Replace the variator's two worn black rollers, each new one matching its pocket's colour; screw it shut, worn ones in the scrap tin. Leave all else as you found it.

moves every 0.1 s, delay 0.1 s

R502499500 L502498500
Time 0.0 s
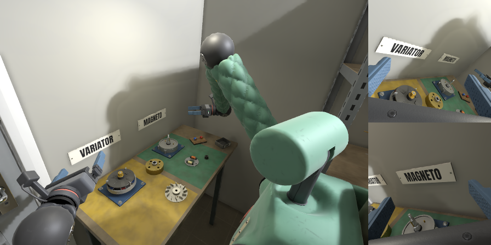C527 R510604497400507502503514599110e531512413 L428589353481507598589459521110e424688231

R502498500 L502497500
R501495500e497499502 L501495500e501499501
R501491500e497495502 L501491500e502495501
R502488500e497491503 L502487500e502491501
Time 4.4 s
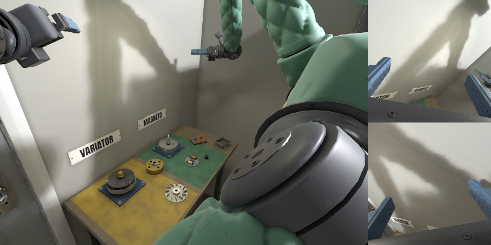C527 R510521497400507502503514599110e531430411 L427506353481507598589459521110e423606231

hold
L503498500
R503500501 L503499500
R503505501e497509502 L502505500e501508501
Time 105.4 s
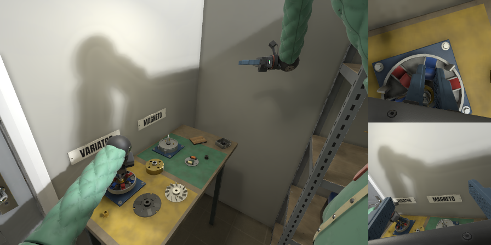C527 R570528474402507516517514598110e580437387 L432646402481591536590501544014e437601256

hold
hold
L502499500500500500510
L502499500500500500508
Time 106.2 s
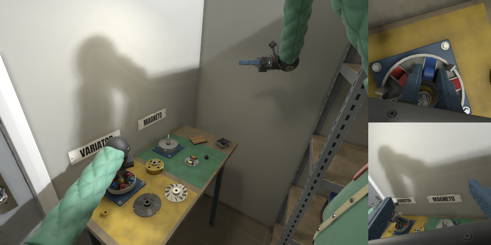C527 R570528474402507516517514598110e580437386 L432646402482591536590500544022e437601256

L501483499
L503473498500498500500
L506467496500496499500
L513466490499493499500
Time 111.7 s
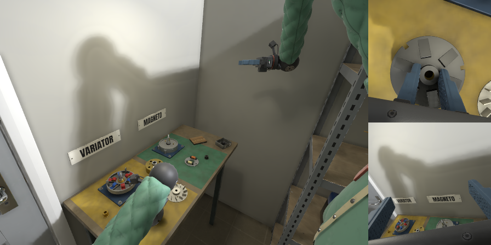C527 R570528474402507516517514598110e580437386 L470647359470594517549500587027e443608232

L482463520
L472466530500498500500
L466469536500498500500
L462473540500498500500
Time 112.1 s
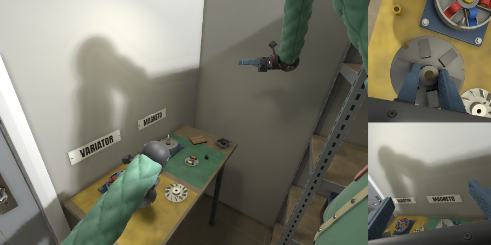C527 R570528474402507516517514598110e580437387 L461634368469594516547500588027e439604240

L461477541500498501500
L464483539501498501500
L467490535501498501500
L472499529
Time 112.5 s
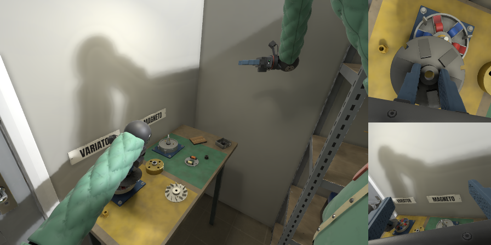C527 R570528475402507516517514598110e580437386 L443626386469594515544500590027e436599256

L478504524
L486508516
L491507510
L496504505
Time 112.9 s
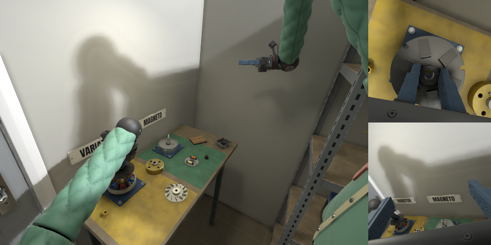C527 R570528474402507516517514598110e580437386 L436629393469594515544500590027e436599261

L500500501500499500500
Le504507506
hold
hold
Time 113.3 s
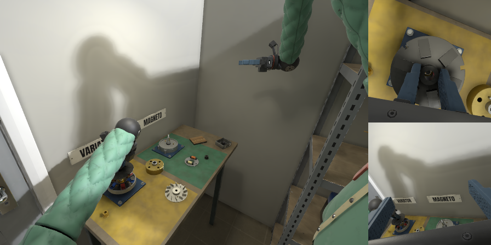C527 R570528474402507516517514598110e580437386 L435630394469594515543500590027e437600262

hold
hold
L501503500
L501509500
L502515500
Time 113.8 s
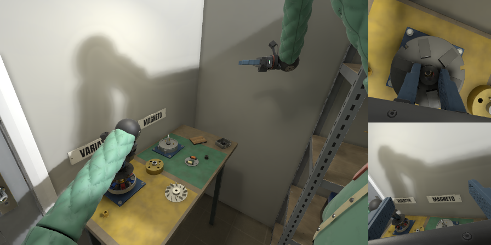C527 R570528474402507516517514598110e580437386 L435631394469594515543500590027e437601262

L502517500
L501515500
L501511500
L502507499
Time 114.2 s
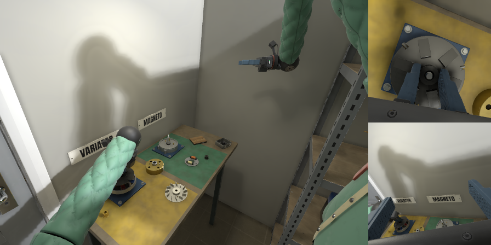C527 R570528474402507516517514598110e580437386 L435639394468594515543500590027e439604262

L502505500
hold
hold
L502499500499500500513
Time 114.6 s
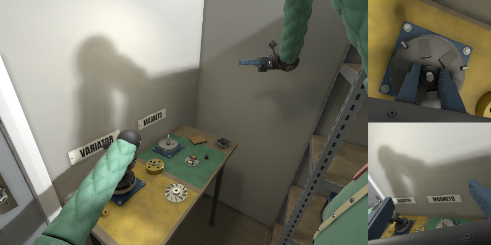C527 R570528474402507516517514598110e580437386 L435641394468594515543500590027e439605261

hold
hold
hold
L501498500
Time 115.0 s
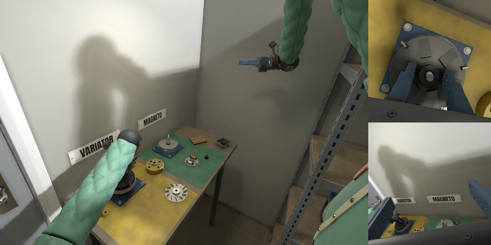C527 R570528474402507516517514598110e580437386 L435641394468594514543501590040e439605262

L501491500
L501483499
L501476497501496499500
L501475493503491497500
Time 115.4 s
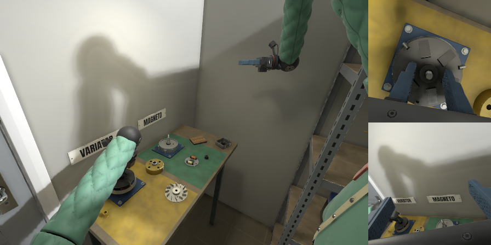C527 R570528474402507516517514598110e580437386 L435637394468594514543501590040e439604262

L499481488504482494500
L498490482505473492500
L498498478506467490500
L498502476507463490500
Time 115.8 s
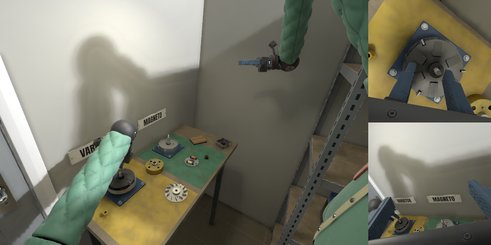C527 R571528474402507516517514598110e580437386 L434631388473596512514491599040e439604259

L498505475506461489500
L498507475505460489500
L498508476503461490500e508514489
L498509477502460491500e502503487
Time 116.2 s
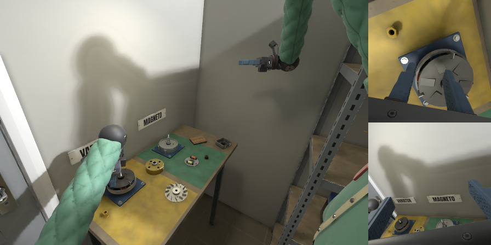C527 R570528474402507516517514598110e580437386 L433634378483598508458485589040e443612252

L497508476502459491500e499498485
L498509477501460492500e498496484
L499510478500462492500e500499487
L499509481499465493500e497493488
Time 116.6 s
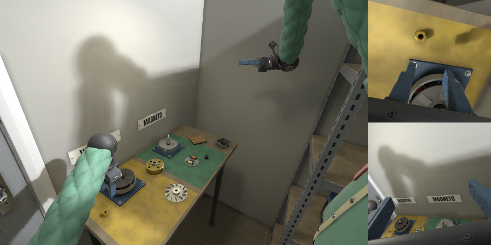C527 R570528474402507516517514598110e580437386 L432638368492600503415491551040e443612244

L499509484499470494500e499496491
L499508486499476496500e502502494
L500508488499483497500
L500507490499490499500
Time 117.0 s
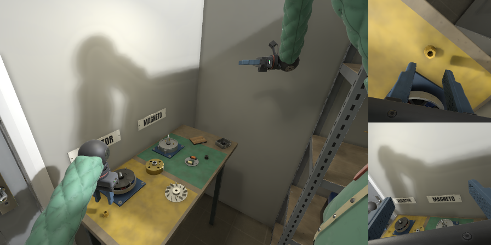C527 R570529474402507516517514598110e580437387 L431643361500600500401500511040e443611237

L500504494499495500500
hold
L501499499500500500500
hold
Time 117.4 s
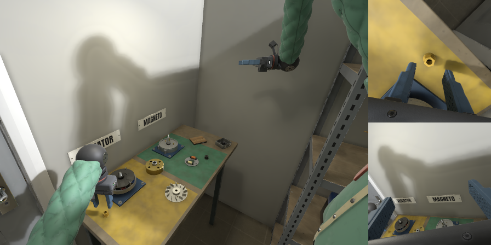C527 R570528474402507516517514598110e580437387 L430645360500600500400500506040e444611236

L502499500500500500488
L502504500500499500500
L502510499500498500500
L502515499
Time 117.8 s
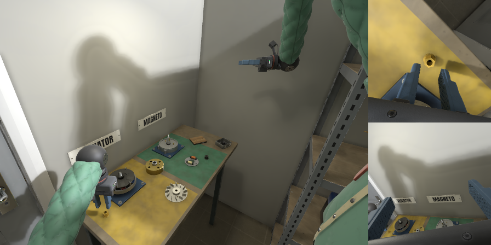C527 R570528474402507516517514598110e580437387 L430646359500600500400500506028e444612236

L501517500500499500500
L501515500
L501512500
L502508500
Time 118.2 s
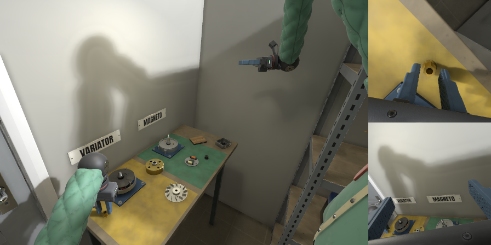C527 R570528474402507516517514598110e580437387 L430653359500600500400500504028e446614235

L502506500
hold
hold
hold
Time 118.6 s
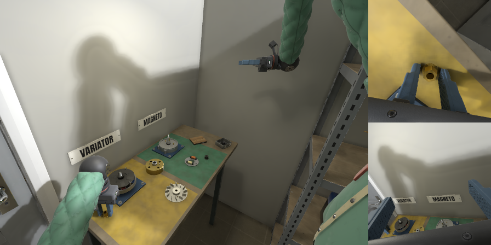C527 R570528474402507516517514598110e580437387 L430656359500600500400500504028e446615235

L501498500
L501498500500500500472
hold
hold
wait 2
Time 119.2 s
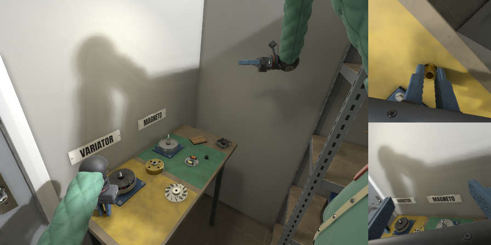C527 R570528474402507516517514598110e580437387 L430656359500600500400500504016e446615235

hold
L501497500
L501491500
L501484500500498500500
L502480502500490500500
L503479505500481500500
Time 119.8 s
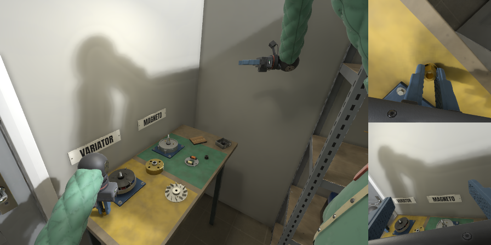C527 R570528474402507516517514598110e580437387 L430652359501600500400501502016e446614235

L503480509500473501500e501505517
L503482510500467501500e495495516
L503484511500464500500e492489515
L503483512500462500500e491487516
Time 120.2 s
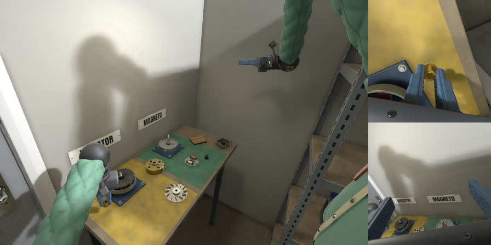C527 R570528474402507516517514598110e580437387 L431645363500600500408500461016e445614239

L504485513500462500500e490485516
L504485513500461500500e492489518
L503485514500461500500e492487518
L504486515500461500500e495492519
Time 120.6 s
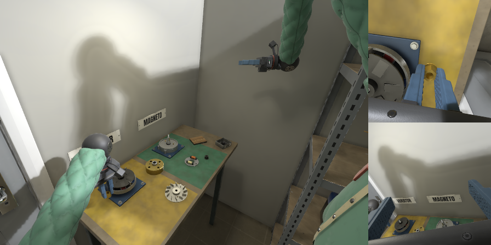C527 R570528474402507516517514598110e580437386 L432639369500600500442500419016e441608244

L504486515500461500500e494488519
L505487515500461500500e496492520
L504486516501460500500e496492521
L505488516501461500500e496492521
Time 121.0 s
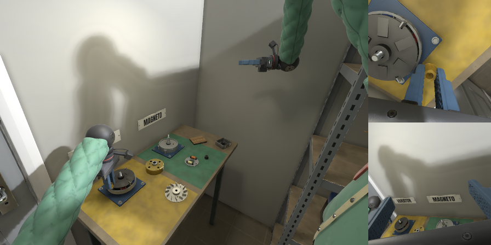C527 R570528474402507516517514598110e580437387 L433634376500600500502500400016e438603252

L503488516500462500500e498495522
L504489517500462500500e497491522
L505492518500461500500e498493523
L504493517500462501500
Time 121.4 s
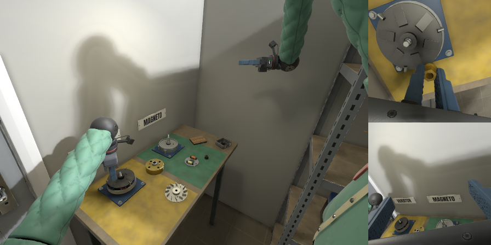C527 R570528474402507516517514598110e580437386 L434630382500600500549500413016e437600257

L504496516500465500500
L505498515500468500500
L504500514500473501500
L504502513500478501500
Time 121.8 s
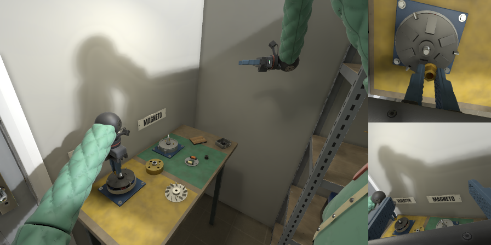C527 R570528474402507516517514598110e580437386 L435630390500600500586500450016e439603267

L503504511500485500500
L503505510500490500500
L502503506
hold
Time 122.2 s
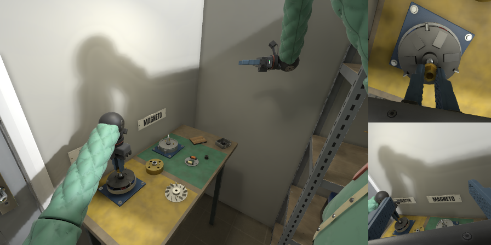C527 R570528474402507516517514598110e580437386 L435632393500600500593500464016e440605270

L502499500
hold
L501499500500499500500
L501500500
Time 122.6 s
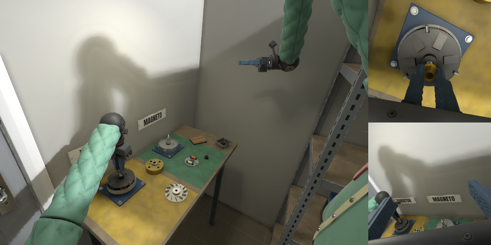C527 R570528474402507516517514598110e580437386 L436632394500600500593500464016e441606271

L502502500
L502503499e500499503
L501503499
L501504500
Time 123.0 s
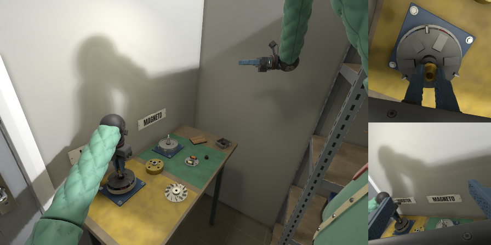C527 R570528474402507516517514598110e580437386 L436634394500600500594500465016e441606270

L502504500
L502502500
hold
L501499500
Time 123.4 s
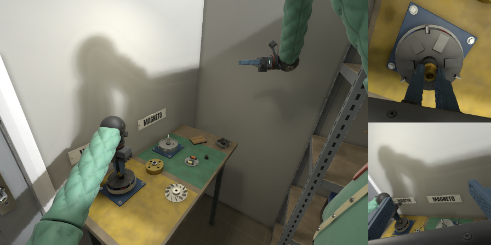C527 R570528474402507516517514598110e580437386 L436636394500600500594500465016e441606270

hold
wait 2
L501501500
L501504500500503500500
L502503500500517500500
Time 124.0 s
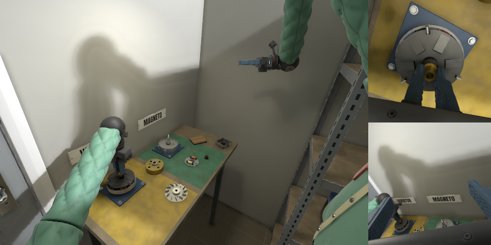C527 R570528474402507516517514598110e580437386 L436637394500600500593500465016e441606270

L501501500500534500500
L501501500500546500500
L501501500500553500500e493485501
L501501500500555500500
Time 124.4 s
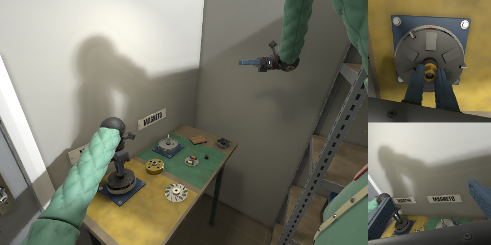C527 R570528474402507516517514598110e580437386 L436637394500600500565500424016e439604269

L501501500500555500500
L501501500500554500500e494486503
L501501500500556500500
L501501500500556500500
